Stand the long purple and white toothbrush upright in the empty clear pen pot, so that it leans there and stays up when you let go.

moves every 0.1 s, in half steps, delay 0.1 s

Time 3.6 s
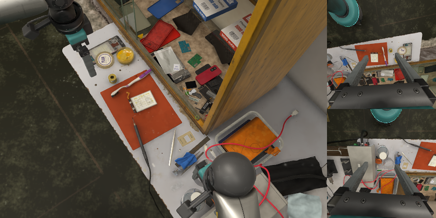C566 R535668272500600499448501585080e534615206 L456656355500600501447499585080e397600323

hold
R500498500 L500504500
Re499504501 L500512500e500512500
Re497510503 L500522500e500522500
Re496516502 L500526500e500528500
Re496514502 L500528500e500530500
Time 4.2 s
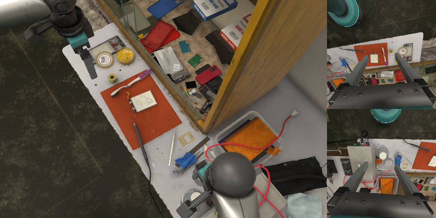C566 R535667272500600499448501585080e533617206 L456660355500600501447499585080e397604323

R500500500e496514502 L500526500e500528500
Re497512503 L500520500e500520500
L500510500e500512500
R500500500 Le500504500
hold
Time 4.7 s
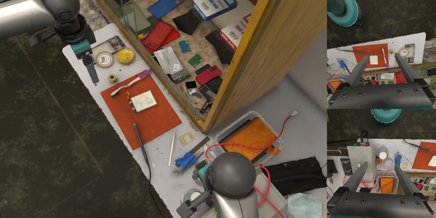C566 R535667272500600499448501585080e533620206 L456664355500600501447499585080e397609323

hold
R501502499 L501508501501500499460
R505502491 L506534505503500494460
R510500483 L512562511508498488460
R517500472 L516586515510498483460
R521500465 L521598519515498478460
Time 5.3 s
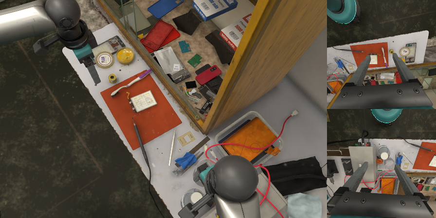C566 R537667268500600499448501585080e534620203 L458677357508600506446500584052e393617324

R524500462 L522602523517496475467
R524500462 L527598524517496472500
R518500468 L531592523520496469500
R512500478 L532582524520496469500e472608480
R507500490 L528564520519496474500e482572481
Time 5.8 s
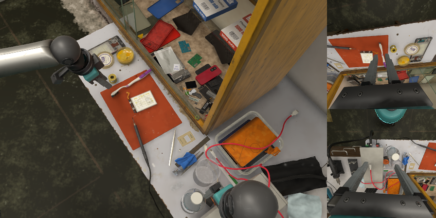C566 R542667260500600499448501585080e536621194 L465701363530593521444500583019e385644322

L521540516515498481500e488550484
L512520508508498488500e495530490
hold
L500500500500500500500
hold
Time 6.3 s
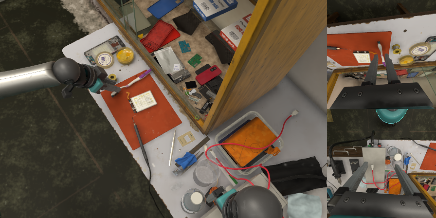C566 R543667259500600499448501585080e536621194 L469708366541586529442500582019e383651320

L500502503
L506514508
L513526512
L516532515
L516530512
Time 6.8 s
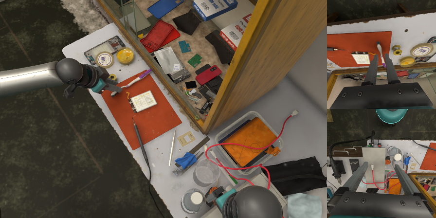C566 R543667259500600499448501585080e536621194 L471712368541587529442500582019e386652321

L510524507
L507514504
L504508501
hold
hold
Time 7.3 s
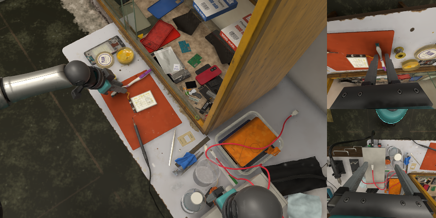C566 R543667259500600499448501585080e536621194 L473717369541587529442500582019e389658321

L500498500500500500481
hold
hold
hold
hold
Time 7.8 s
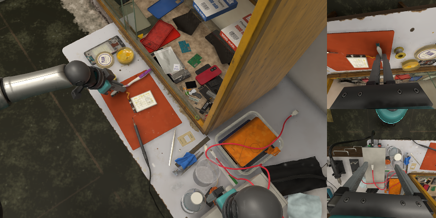C566 R543667259500600499448501585080e536621194 L473717369541587529442500582005e389657321

hold
L500498500
L497482497
L497464494497498500500
L500452492490490499500
L505446488480482498500
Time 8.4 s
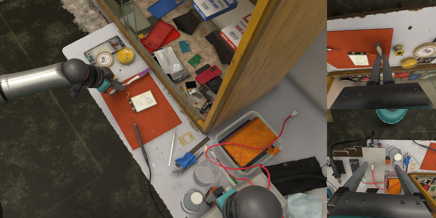C566 R542667259500600499448501585080e536621194 L472712368540587528441501581005e388653322

L512446484474478498500
L516450482474476498500
L520452481474474498500
L523454478473474497500
L526454475473474497500
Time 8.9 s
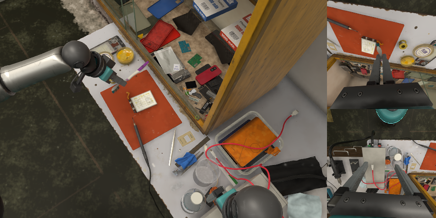C566 R542667259500600499448501585080e536621194 L477697364537591516425520563005e396655324

L530456470473474497500
L534456469474474498500
L535458467476476497500
L536460463474476496500
L538460461473474497500
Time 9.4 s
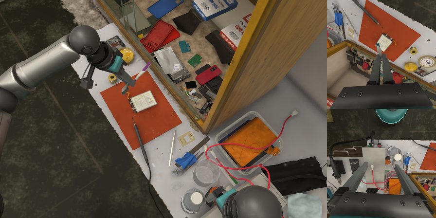C566 R543667259500600499448501585080e536621194 L486684354538592501413536533005e408657327

L541460458473474497500
L543462455473474497500
L543464453473474497500e536488505
L546466450473474497500e533484506
L547466448474474496500e534494501
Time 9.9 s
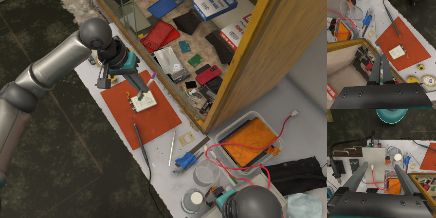C566 R543667259500600499448501585080e536621194 L497675343541590489409542503005e420656328

L551468447473476497500e534490501
L553470445473476497500e535492500
L552472442473474497500
L554474441473474497500
L555474439473474497500
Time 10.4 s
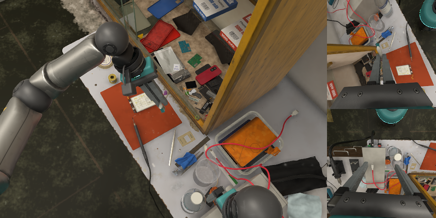C566 R542667259500600499448501585080e536621194 L511666328548585477414541471005e431656327

L558476436474474496500
L558478436474474496500
L559482435473474497500
L561484433473474497500
L562484432473474497500
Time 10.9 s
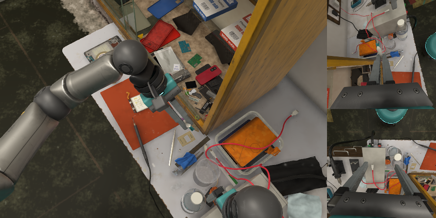C566 R543667259500600499448501585080e536621194 L527660310557576470426532442005e443659323

L562484429473474497500
L563488428474476498500e552518466
L563492428477478498500e553518462
L555494437484484496500
L541496448491492498500
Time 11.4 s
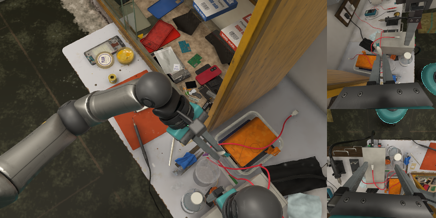C566 R543667259500600499448501585080e536621194 L545657290566568467442518421005e457662314

L523498472
L507500493500498500500
hold
hold
hold
